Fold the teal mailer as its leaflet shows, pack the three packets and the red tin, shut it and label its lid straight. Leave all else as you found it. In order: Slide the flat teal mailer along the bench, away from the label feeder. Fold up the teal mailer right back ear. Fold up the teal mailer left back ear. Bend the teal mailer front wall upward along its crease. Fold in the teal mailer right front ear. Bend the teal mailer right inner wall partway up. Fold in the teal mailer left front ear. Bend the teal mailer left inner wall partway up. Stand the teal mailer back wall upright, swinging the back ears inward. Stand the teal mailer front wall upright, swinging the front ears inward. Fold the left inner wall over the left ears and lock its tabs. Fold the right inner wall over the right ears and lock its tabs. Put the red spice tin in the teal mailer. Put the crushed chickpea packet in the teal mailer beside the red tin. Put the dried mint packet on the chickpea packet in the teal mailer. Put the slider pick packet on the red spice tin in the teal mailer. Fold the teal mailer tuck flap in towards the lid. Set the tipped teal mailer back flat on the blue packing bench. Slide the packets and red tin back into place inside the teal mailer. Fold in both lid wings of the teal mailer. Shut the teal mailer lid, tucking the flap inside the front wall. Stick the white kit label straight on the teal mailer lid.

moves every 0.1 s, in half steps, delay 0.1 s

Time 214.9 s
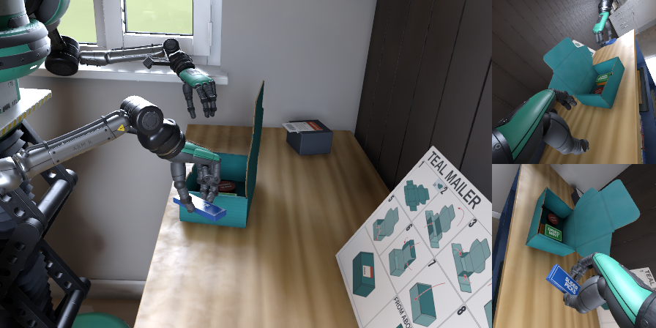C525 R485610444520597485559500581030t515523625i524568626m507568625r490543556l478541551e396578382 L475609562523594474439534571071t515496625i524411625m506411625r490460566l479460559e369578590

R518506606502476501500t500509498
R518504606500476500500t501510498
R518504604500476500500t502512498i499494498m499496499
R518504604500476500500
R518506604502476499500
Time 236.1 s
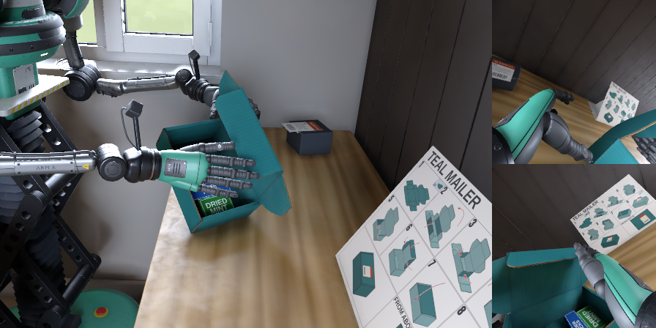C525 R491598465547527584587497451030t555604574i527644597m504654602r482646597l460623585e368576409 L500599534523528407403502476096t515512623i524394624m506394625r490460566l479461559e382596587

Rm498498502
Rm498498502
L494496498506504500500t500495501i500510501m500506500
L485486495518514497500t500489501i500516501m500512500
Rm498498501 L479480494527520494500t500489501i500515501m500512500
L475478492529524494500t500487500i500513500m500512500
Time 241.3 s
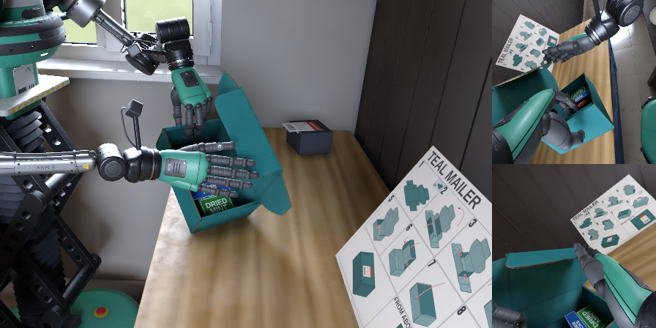C525 R491598465547527584587497451029t555604574i527644597m505653602r482646597l460623585e368576409 L470596498490597520441478578037t515479624i524427625m506427625r490460566l479461559e433571581

Rm497499502
Lt500497500i500503500m500502500
Lt500495500i500505500m500505500
Rm498497503 Lt500495500
Rm498496504 Lt500495500i500505500m500505500
Lt500496500i500505500m500505500
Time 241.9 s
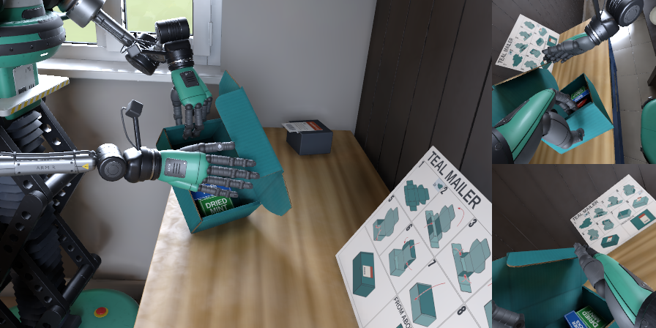C525 R491598465547527584587497451029t555604574i527644597m504654602r482646597l460623585e368576409 L470596498490597520441478578029t515475624i524431625m506431625r490460566l479461559e433571581

Rm498500500 Lt500496500i500505500m500505500
Rm498500499 Lt500496500i500505500m500505500
Lt500496500i500505500m500505500
Lt500496500i500505500m500505500
Lt500495500i500505500m500505500
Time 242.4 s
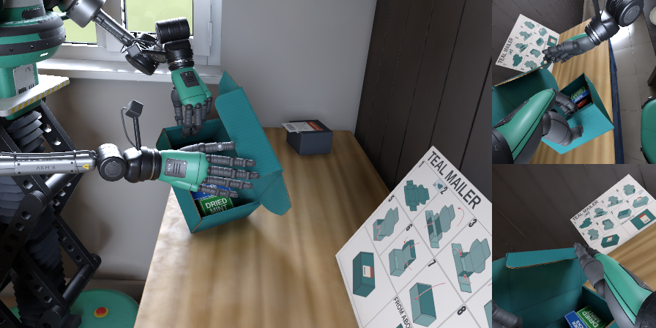C525 R491598465547527584587497451029t555604574i527644597m504653602r482646597l460623585e368576409 L471596498490597520441478578016t515469624i524439625m506439625r490460566l479461559e433571581

Lt500495500i500505500m500505500
Lt499500500i500505500m501500500
Lt500498499i500501499m500501499
Lt500491497i499503498m500504498r500500499
Lt501484495i498506498m499507497r500500497l501500498
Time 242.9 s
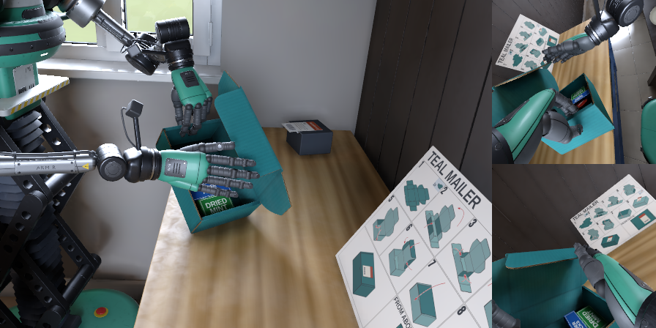C525 R491598465547527584587497452029t555604574i527644597m504653602r482646597l460623585e368576409 L471596498490597520441478578010t515468625i524444626m506442626r490460566l479461559e433571581

Rm498499502 Lt502481494i498508497m500509496
Lr500500497l501499497
Rm498498503 Li498508497r500500497
Rm498498502 Lm499509496l501500498
Lr500500497l500500498
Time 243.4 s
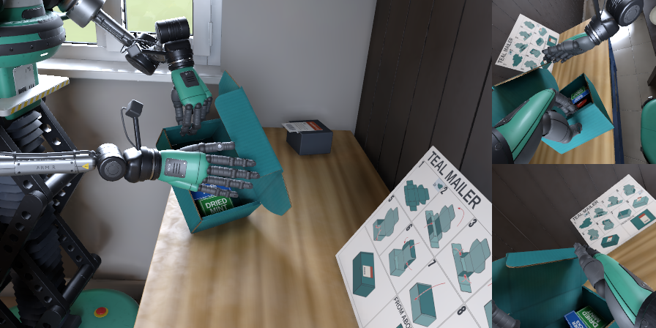C525 R491598465547527584587497451029t555604574i527644597m504654602r482646597l460623585e368576409 L470596498490597520441478578007t515465624i524444625m507443625r490460562l479460556e433571581

hold
R502500501 Lr500500497l500500498
R507492496501504504500
R516482490500508506500 Li499508497r500499497l500499498
R524478484501514511500
R529480480500520513500
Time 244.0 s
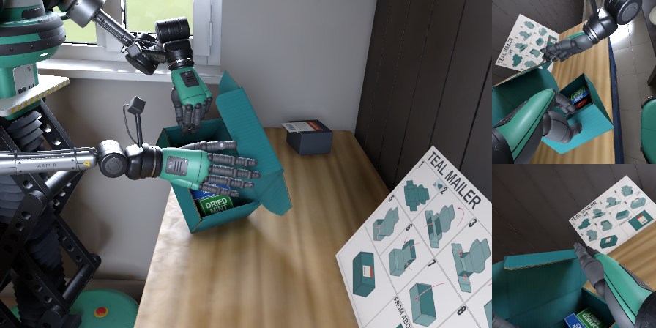C525 R492597464549528583586498450029t555604574i527644597m504653603r482646597l460623585e368577411 L470596498490597520441478578007t515465624i523444625m506443625r490460558l479460553e433571581

R529488473500524515500m499500501 L499502504498498499500
R526496468499524516500m501501499 L495506509495498496500r499499499l500499499
R523496472499524516500m502501499e514526542 L488514517490500493500
R519496479500524515500m502502497e517522541 L484520524486500491500
R510496488499516510500m501503496e510516528 L482526530483502488500r500498499
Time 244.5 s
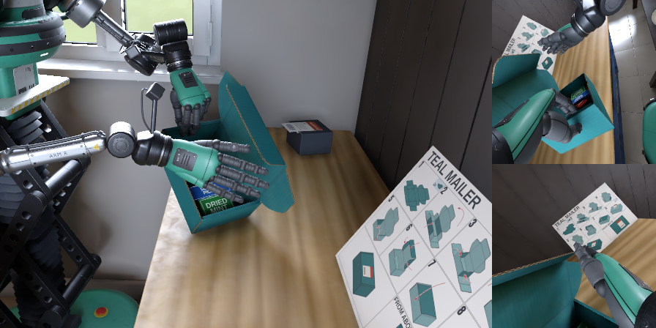C525 R500594457560535572574510434028t555604574i527644597m503651605r482646597l460623585e370586423 L470597499492598517440482578006t515465624i524444625m507443625r490458556l478459551e431573585

Rm500503496 L483532536481504488500
L485540543477508487500
L494542548475514486500
L503546553475520486500
L513546554475522486500
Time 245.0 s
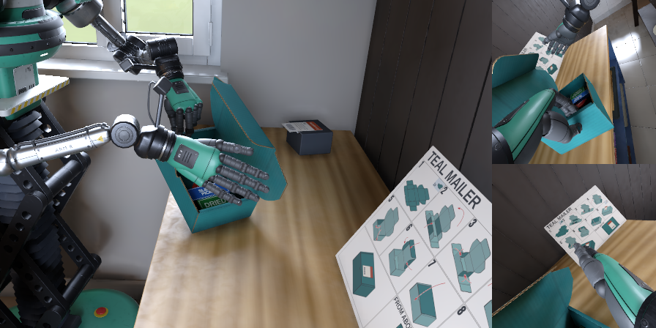C525 R502594455563538568569513429028t555604574i527644597m504651605r482646597l460623585e371588426 L466606508503600499444503583006t515465624i524444625m506443625r490457556l478458551e417577604

L519540546478520489500
L521530534483518495500
L521524527487518496500
L523524526487518496500
L536530532485524495500
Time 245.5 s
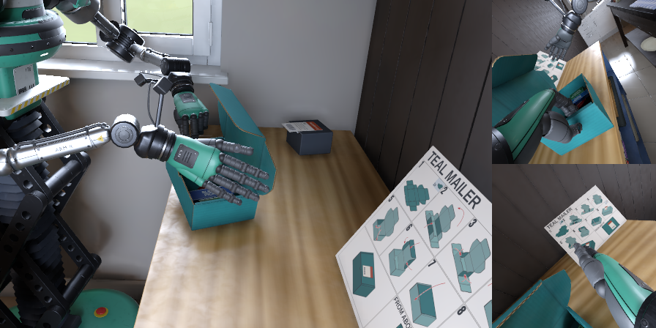C525 R502594455563539568569513429028t555604574i527644597m504651605r482646597l460623585e371588426 L471616519509598480460522589006t515465624i524444625m506443625r490457556l478458551e409571618

L551534539483530495500
L560532535482532497500
L563522526484534497500
L560510514490532499500
L558504509496530499500
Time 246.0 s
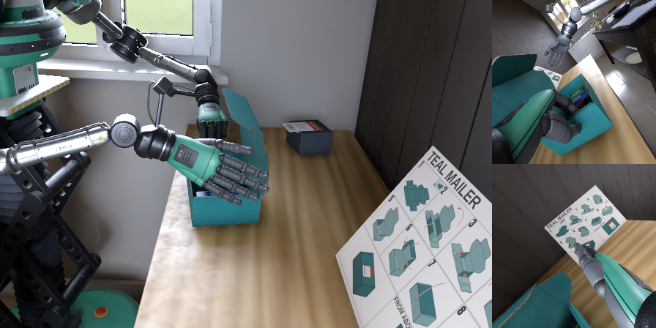C525 R502594455563539567569513429028t555604574i527644597m504651605r482646597l460623585e371588426 L484624527505594465484535592006t516465624i524444625m506443625r490457556l478458551e414572614

L551504505498526499500
L543508505496522499500
L532512506494516500500
L521516506491510501500
L508514507491504501500
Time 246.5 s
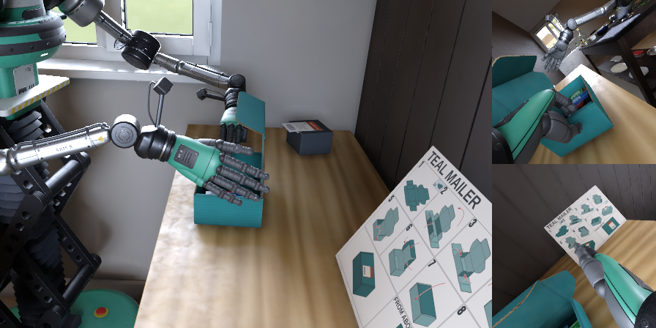C525 R502594455563539567569513429028t555604574i527644597m504651605r482646597l460623585e371588426 L496626528498592460504540592006t516465624i524444625m506443625r490457556l478458551e426572598

L503512505494502500500
hold
hold
hold
Rt503498501i499498502m500503497r500501498
Rt519481512i498490510m500496503r501499501
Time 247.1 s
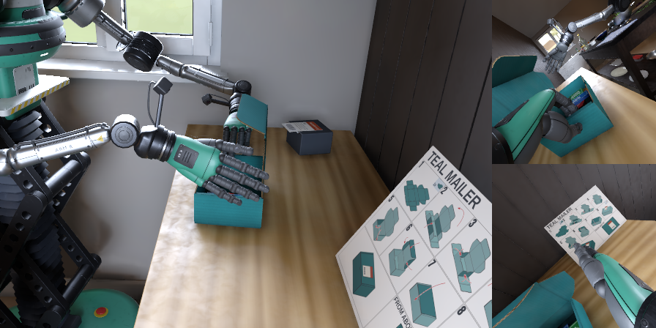C525 R502594455563538568569513429028t555604574i527644597m504651605r482646597l460623585e371588426 L497628529496590456506544590006t516465624i524444625m506443625r490457556l478458551e428572594

Rt522452530i496479518m500481513r502490510l502497504
Rt501424545i495471522m500464520r503481516l505494508
Rt457409540i496472517m500463515r504469518l509487513
Rt441427523i498481510m500476508r503474512l510485513
Rt457459506m500487502l507489509
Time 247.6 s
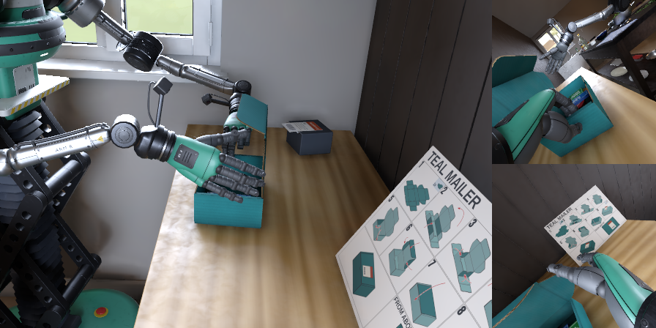C525 R502594455563539568569513429069t564533618i522616620m504619623r485625616l465617593e371588426 L497628529496590457506544590006t516465624i524444625m506443625r490457556l478458551e428572595

Rt481480497r501494501
Rt491492498l501498502
R501508498493496502500t493505500i500495501m500494500r500493500l501496502
R503522497481488507500t495512501i500489501m500489500r500488500l501493504
R504532493473480513500t498514501i500490500m500488500r500488500
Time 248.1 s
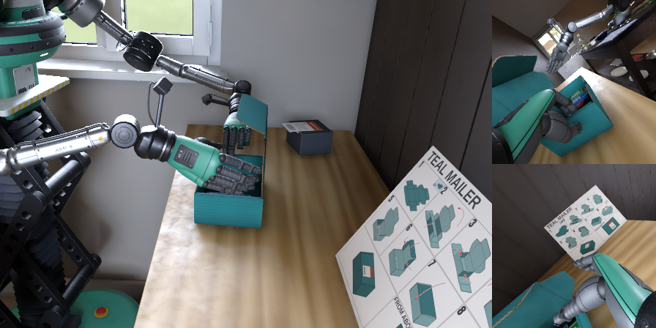C525 R502594455563539568569513429096t518489623i521604625m504606625r488607622l471604603e372588426 L497628529496590457506544590006t516465624i524443625m506443625r490457556l478458551e428572595

R502538492469478513500i500494499m500488500r500488500
R500538492469478513500i500494499m500488500r500488500l500494503
R500536494469478513500i500497500m500495500r500495500l500490503
R500532494471476514500t500501498i500496500m500495500r500495500
R499532496471474512500t500501499i500496500r500498500l501496501
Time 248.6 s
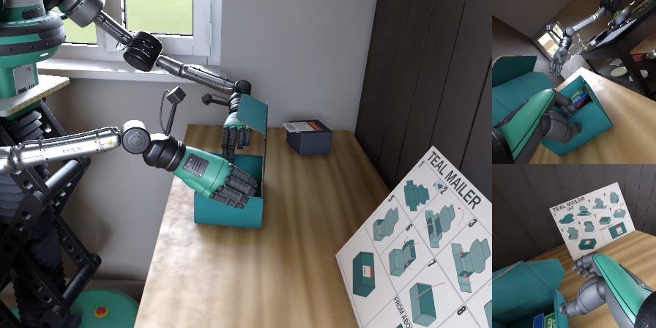C525 R502605453544563564581503441068t515504625i521589626m504587625r487587622l472592608e378580416 L497628529496590457506544590006t516465624i524443625m506443625r490457556l478458551e428572595

R497528497472472510500t500503500l500499500
R496526499474470509500t500504500i500497500
R494524500476470509500t500503500i500499500m500499500
R493524502476468509500t500507500i500497500m500497500
R493520502479466508500t500499500i500500499m499500500
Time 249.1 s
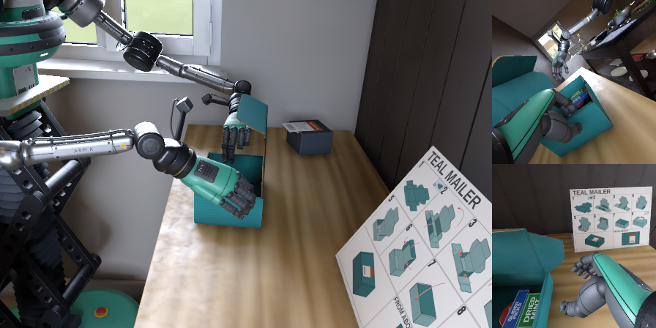C525 R500612452524579556592499461062t515508625i521585626m504585625r488585622l472587609e384573411 L497628529496590457506544590006t516465624i524443625m506443625r490457556l478458551e428572595

R492518500479466506500t500504500i500497500m500499500
R491516501482466505500t500498500i500501500m500501500
R491514503482464503500
R491512503484464504500
R491510503485462502500t500499500
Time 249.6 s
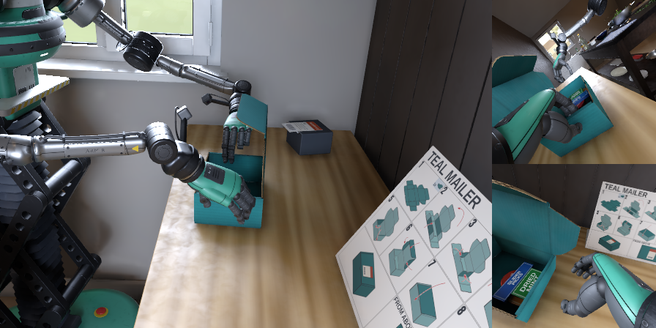C525 R497618452503590543600500493058t515510625i521583625m504584625r488585622l472587609e390569409 L497628529496590457506544590006t516465624i524443625m506443625r490457556l478458551e428572595

R493506504485462500500
R491506503487462500500
R491504503490462499500
R490502505490460497500
R492502506491460495500
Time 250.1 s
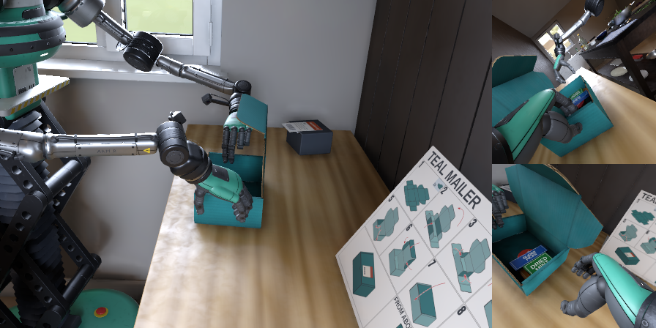C525 R494620453490595530596502527059t515509625i521584625m504584625r488585622l472587609e395567410 L497628529496590457506544590006t516465624i524443625m506443625r490457556l478458551e428572595

R492500506494460494500
R493496504494462494500
R493496504496462493500
R494494506496460493500
R494494506497460491500
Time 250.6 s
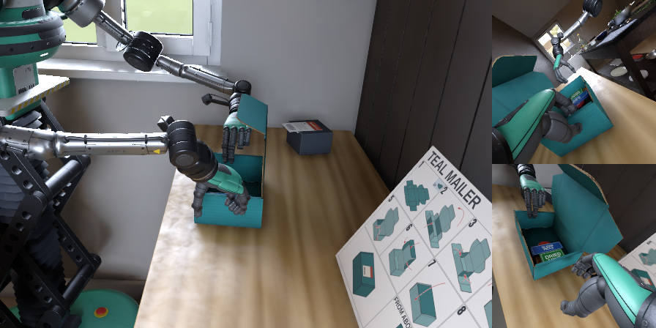C525 R492620454486597520581500559059t515509625i521584625m504584625r488585622l472587609e399566413 L497628529496590457506544590006t516465624i524443625m506443625r490457556l478458551e428572595

R494492506499462489500
R494492506499462489500
R496490505502462488500
R496488507502462486500
R496488507503462484500
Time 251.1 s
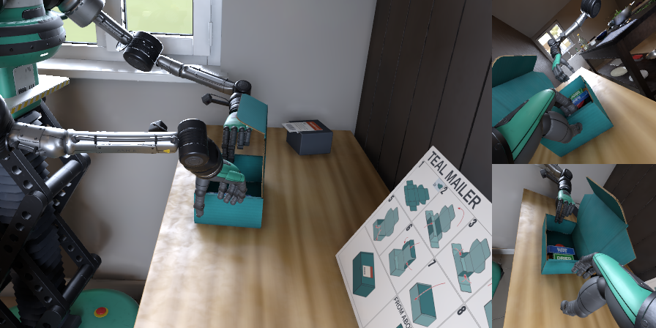C525 R491619455490598514556494583059t515509625i521584625m504584625r488585622l472587609e402566415 L497628529496590457506544590006t516465624i524443625m506443625r490457556l478458551e428572595

R498486506505464485500
R500488508505464485500
R500490513505464485500
R506502527502468488500
R523518549499474491500
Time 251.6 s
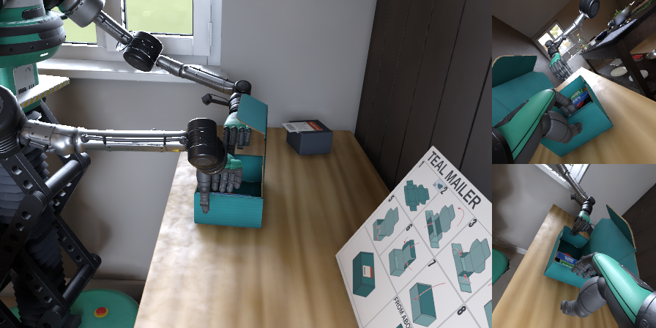C525 R490616458499599516524485596059t515509625i521584625m504584625r488585622l472587609e406565418 L497628529496590457506544590006t516465624i524443625m506443625r490457556l478458551e428572595

R529542557489484496500e549492553
R528562544473494500500
R520558525470500501500
R507530511483500501500
R502506501
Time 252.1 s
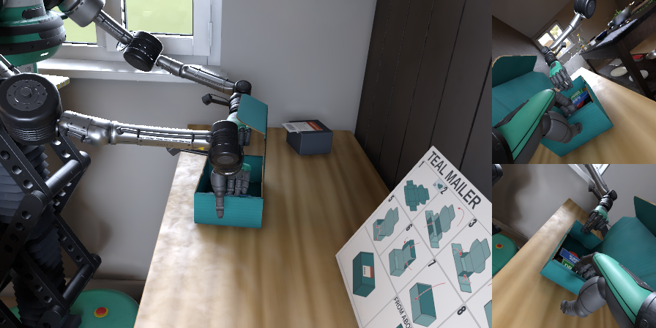C525 R496627468500600502511498599059t515509625i521584625m504584625r488585622l472587609e416564430 L497629529496590456506544590006t516465624i524443626m506443625r490457556l478458551e428572594

hold
hold
R499512502
R497524503
R497526503
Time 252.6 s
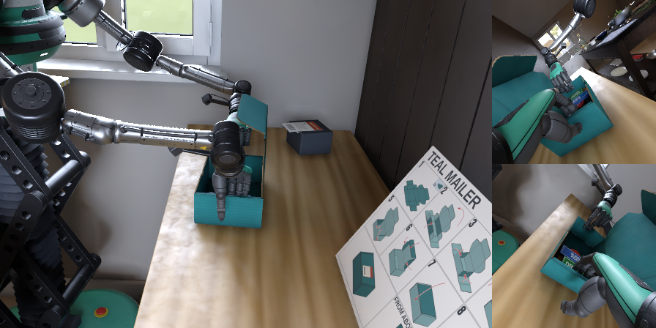C525 R497628468500600500511500599059t515509625i521584625m504584625r488585622l472587609e417564432 L497628529496590457506544590006t516465624i524443626m506443625r490457556l478458551e428572594

R499520502 Lt500484495m499507497
R501510502
R501504504
R503502511
R505502518
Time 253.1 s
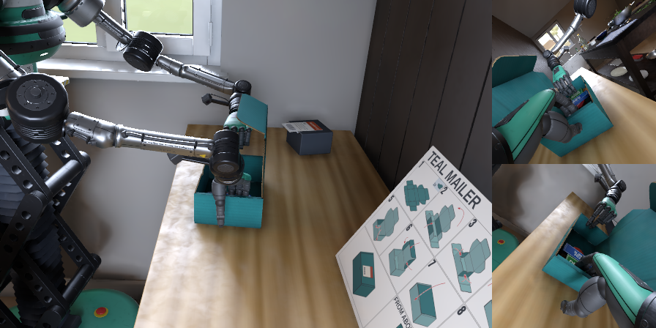C525 R496632469500600500511500599059t515509625i521584625m504584625r488585622l472587609e417565434 L497628529496590457506544590006t515465624i524443626m506443625r490457556l478458551e428572594

R505502525i500501500
R505502525
R506502523i500502500
R505500518m499502501
R502496513
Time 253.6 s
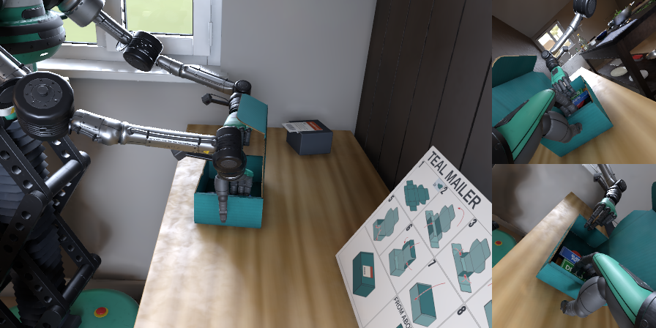C525 R498632474500600500511500599059t515509625i521583625m504583625r488585622l472587609e419565437 L497628529496590457506544590006t515465625i524443626m506443625r490457556l478458551e428572594

R501488502i501502500
R495482484i501500500m500501500
R487480467i500499500m500499499
R481490459
R483500461
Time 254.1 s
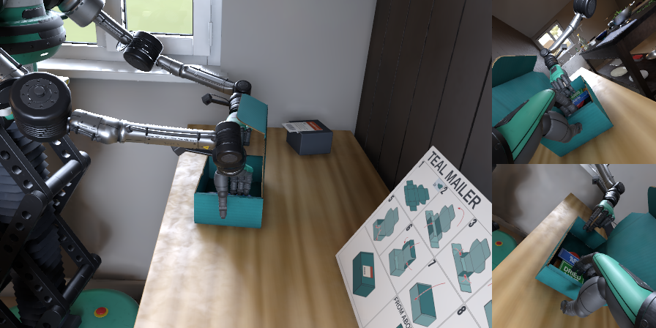C525 R497629472500600500511500599061t515509625i522585625m504585626r488585622l472587609e417565434 L497628529496590456506544590006t515464624i524443626m506443625r490457556l478458551e428572595

R489502476
R497500491
hold
R500500500
R500500500
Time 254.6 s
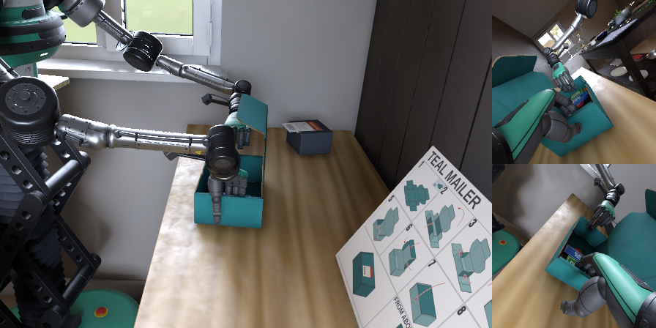C525 R495629467500600500511500599060t515509625i521584625m503584625r488585622l472587609e415565430 L497628529496590457506544590006t515464625i524443626m506443625r490457556l478458551e428572595

R506506506
R512512510
R510516509
R505518504
R502512501
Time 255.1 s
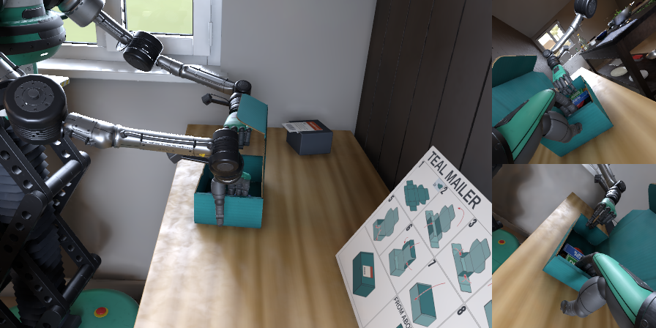C525 R496632468500600500511500599060t515509625i521584625m503584625r488585622l472587609e417565433 L497628529496590457506544590006t515464625i524443626m506443625r490457556l478458551e428572595

hold
R499506498m501501501
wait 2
R499506502
R501506509
R504506516
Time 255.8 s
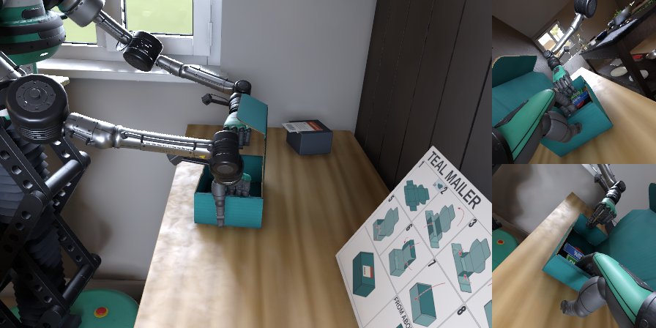C525 R496632469500600501511499599059t515509625i521584625m504584625r488585622l472587609e417565434 L497628529496590457506544590006t515465625i524443626m506443625r490457556l478458551e428572594

R504506520
R504506522i500502500m500503501
R505506525m499504501
R504506522
R503506518i500502500m499505501
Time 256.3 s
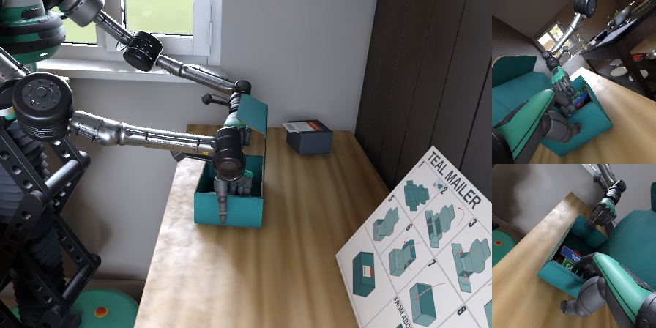C525 R498632473500600501511499599058t515509625i521583625m505582625r488585622l472587609e419565437 L497628529496590457506544590006t515465625i524443626m506443625r490457556l478458551e428572594

R501506509
Rm500506501
hold
hold
R498470499t500497500i500504501m500508501r500503500l500503500
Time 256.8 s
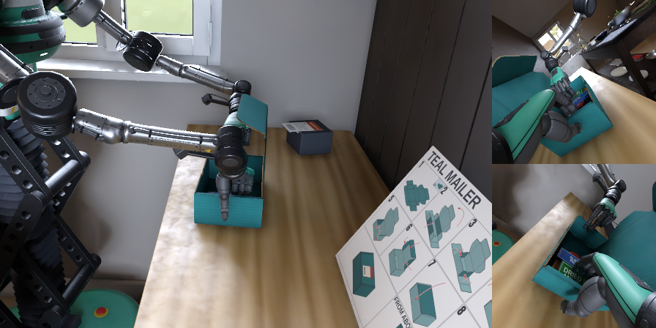C525 R498632476501600501511499599060t515509625i521585625m504585625r488585622l472587609e419565438 L497628529496590457506544590006t515465625i524443626m506443625r490457556l478458551e428572594

R498436499498502501500t500491500i500509500m500514500r500509500l501506499e493486462
R498420499498510499500t500486500i500513500m500514499r500514500l501509497
R492432500497518497500t500483499i500512500m500513499r500517500l500513494
R489456501495528494500t500487498i500509499m500509500r500511500
R489478503495534494500i500507498r500508500l499508496
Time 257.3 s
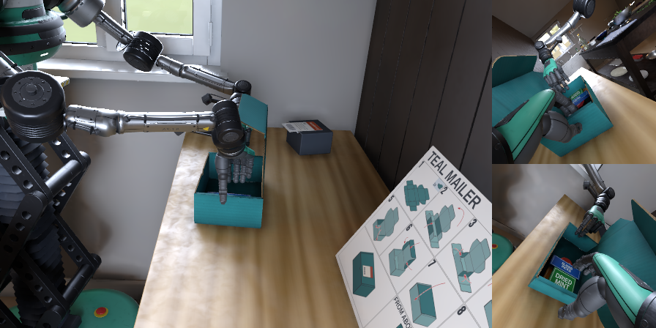C525 R498619476501600499517501598089t515495625i521599626m504601625r487599622l473596607e416563429 L497628529496590457506544590006t515464625i524443626m506443625r490457556l478458551e428572595

R489492503495536494500
R489494503494536492500l500502499
R489496503494536492500
R489496503494536492500
R491498503494536494500
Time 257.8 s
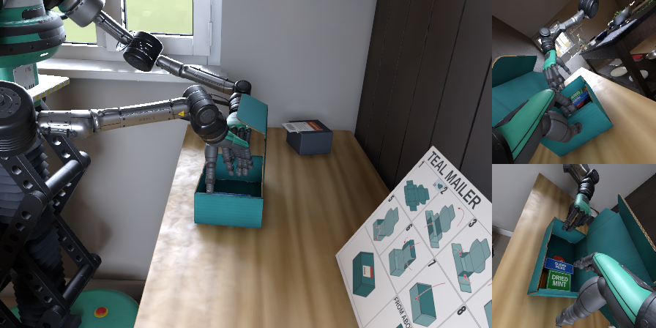C525 R495615476506599492547504588096t515488623i521601626m504606625r487607622l472604602e408565420 L497628529496590457506544590006t515464625i524443626m506443625r490457556l478458551e428572595

R493498504495536494500
R494498506496536493500
R494498505494536492500
R496498507494536494500e497508503
R500498508494536494500e501508511
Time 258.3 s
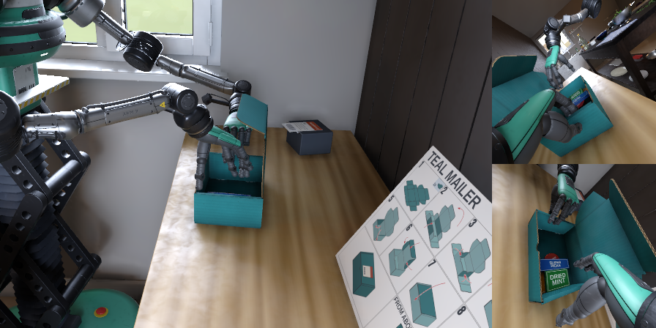C525 R493615477509598485573504568096t515488623i521601626m504606625r487607622l472604602e403568418 L497628529496590457506544590006t515465625i524443626m506443625r490457556l478458551e428572595

R503500509494536492500e503514518
R503502509494536492500e503516524
R505504512494536494500e508518530
R507500511494536492500e511516533
R507504511494536492500
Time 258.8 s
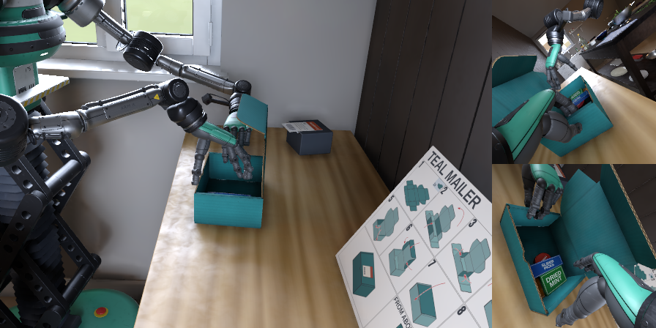C525 R494615479509597477591501540096t515488623i521601626m504606625r487607622l472604602e404571423 L497628529496590457506544590006t515465625i524443626m506443625r490457556l478458551e428572594

R507504511494536492500
R507502512494536494500
R509502511492538493500
R509502511492536491500
R507502511494534492500
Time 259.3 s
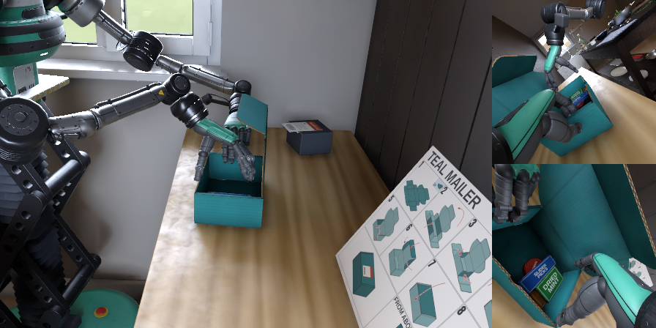C525 R496616481506595469600496508096t515488623i521601626m504606625r487607622l472604602e408575433 L497628529496590457506544590006t515465625i524443626m506443625r490457556l478458551e428572594

R504502507497522497500
R501500502498508499500
hold
hold
hold
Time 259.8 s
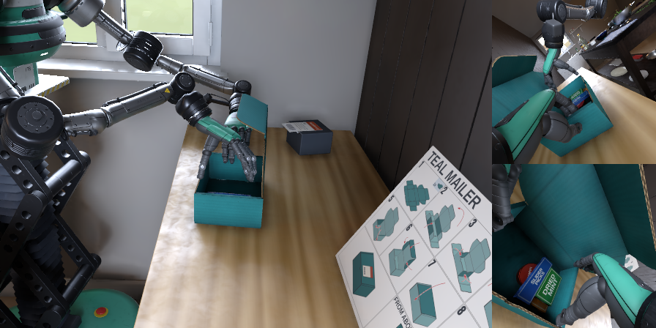C525 R497616482504594466599493492096t515488623i521602626m504606625r487607622l472604602e410576440 L497628529496590457506544590006t515465625i524443626m506443625r490457556l478458551e428572594

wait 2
R500500500
Rr500496500
Ri502504499m501500500r500472499l501488505
Rm502500500r501445482l504457504
Ri502504499r502441456l507437481
Rr503462450l505449456
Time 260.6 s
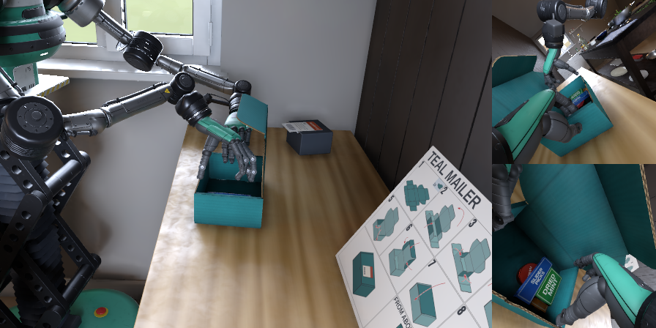C525 R497616482504594466599493492096t515488623i523605625m505606625r488564614l474576609e410576439 L497628529496590457506544590006t515464625i524443626m506443625r490457556l478458551e428572594

Ri501501500l503476456
Rr501498487l500498474
Rr500500494l501501492
Rr500501495l500501497
hold
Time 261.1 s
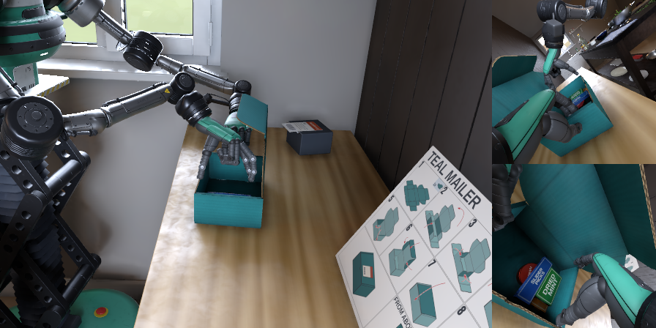C525 R497616482504594466599493492096t515488623i524606624m506606625r490540569l479539561e410576439 L497628529496590457506544590006t515464625i524443626m506443625r490457556l478458551e428572594

hold
hold
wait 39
R506522500500500506500
R512544502501500511500
R510556501501500509500
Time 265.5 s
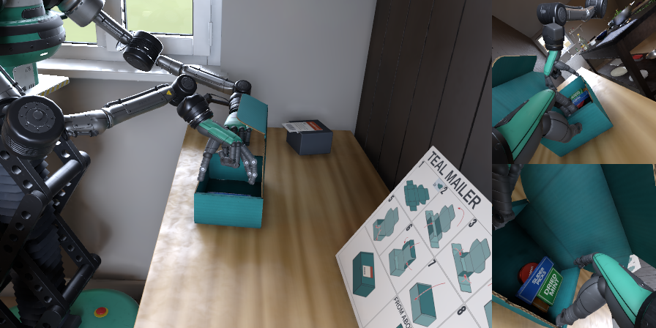C525 R497619482501594466600496492096t515488623i524606624m506606625r490541566l478539560e410576440 L497628529496590457506544590006t515464625i524443626m506443625r490457556l478458551e428572594

R506556502501500504500
R500558500e499506510
R498554499
R499534498500500500500
hold
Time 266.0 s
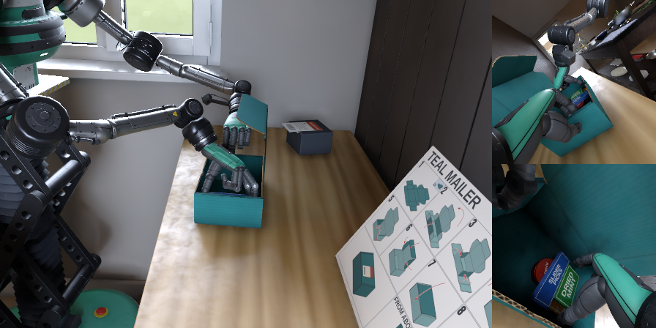C525 R498634482498594466600499492096t515488623i524606624m506606625r490541566l478539560e410578444 L497628529496590457506544590006t515464625i524443626m506443625r490457556l478458551e428572595

hold
hold
hold
hold
hold
hold
hold
hold
hold
hold
hold
Lt500485494i499510496m500507497
hold
hold
hold
hold
R499500502
hold
hold
hold
hold
hold
hold
hold
hold
hold
hold
hold
hold
hold
Lt501485495
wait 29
Lt502485495i497510496
hold
hold
hold
hold
